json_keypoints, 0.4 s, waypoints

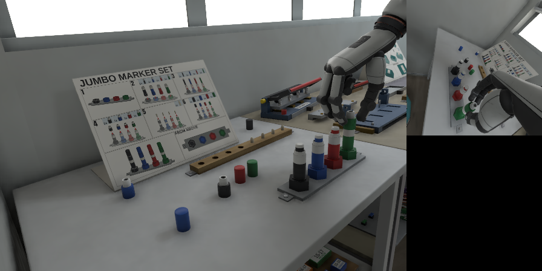R 502 -26 968, 2 -1 -100, 42 91 -1, 28, tips 21 42 176, 34 91 178, 9 92 177, -14 57 94, -31 55 85. Base. Camera 60 553 1167, 87 -37 -32, -42 -90 -10
{"arm": {"points": [499.9, -24.0, 1087.5, 492.1, -47.7, 967.7, 512.4, -3.9, 967.4], "thumb": [21.1, 42.0, 176.3], "index": [33.5, 91.2, 178.1], "middle": [8.8, 91.8, 177.4], "ring": [-13.8, 57.0, 94.0], "little": [-30.6, 55.2, 84.6]}, "base": [0.0, 0.0, 0.000]}

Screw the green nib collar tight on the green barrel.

{"arm": {"points": [503.8, -26.4, 1082.5, 511.4, -49.0, 962.4, 498.7, -2.5, 962.5], "thumb": [21.3, 42.6, 176.4], "middle": [8.8, 91.7, 177.4], "ring": [-13.9, 56.9, 94.0], "little": [-30.4, 55.2, 84.7]}, "base": [0.1, 0.1, 0.000]}
